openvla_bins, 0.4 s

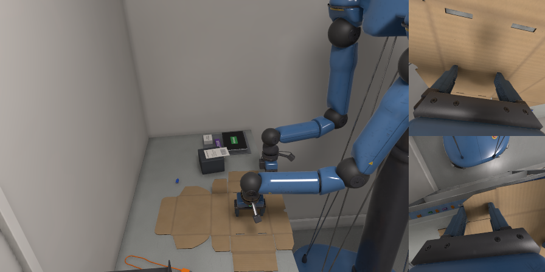R 289 204 1374, 7 90 44, -3 44 -90, 51. L 176 298 1217, 9 62 78, -100 5 7, 84. Base. Camera 885, -8 -87 -49

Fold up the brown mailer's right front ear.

126 113 114 128 128 128 137 128 128 128 128 128 128 228 128 128 128
